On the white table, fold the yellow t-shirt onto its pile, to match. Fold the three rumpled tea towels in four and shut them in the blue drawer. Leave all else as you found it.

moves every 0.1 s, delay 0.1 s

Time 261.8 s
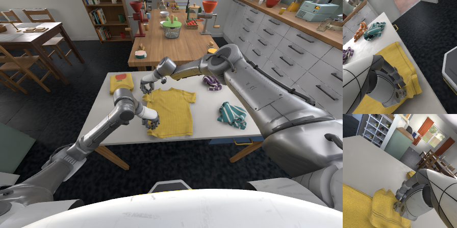C553 R460636396485599499401485507000t518547632i525562634m506561634r489558632e547556341 L469643333485599498402485486000t518455632i524439634m507439634r489442631e393624279

R526495500499500505500t500510496 L513497499500500505500t500489496
R527497501499500505500t500510496 L513497500500500505500t500489496
R527498501500500506500t500510496 L513498499499500505500t500489495
R526500501500500506500t500510496 L513500499499500505500t500489495
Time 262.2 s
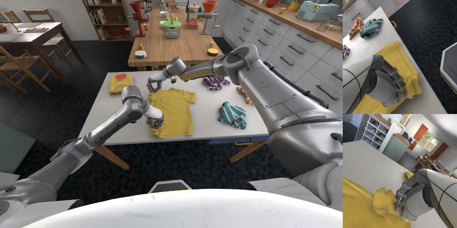C553 R470634397478598498403478507000t518547632i525562634m506561634r489558632e560557341 L474641333477597498404477486000t518455632i524439634m507439634r489442631e398623285

R526505500499500505500t500510496i499492497 L512503499500500505500t500489495m500504499e510495513
R525509500499500505500t500510496 L512504500500500505500t500489496e508492515
R523513500499499506500t500510496 L511506500500500505500t500489496e506491515
R520516500499499506500t500510496 L509508500500500506500t500489496e507493512
